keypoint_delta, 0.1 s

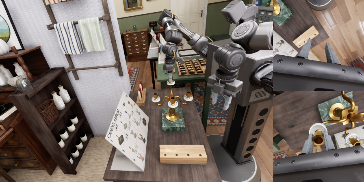R 167 498 933, -1 100 -4, -24 -4 -97, 28. L 294 419 504, 0 100 3, 56 2 -83, 41. Base. Camera 780, -8 51 85, 99 15 0

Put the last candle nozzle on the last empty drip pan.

R500500500514499479485500521 L500500500
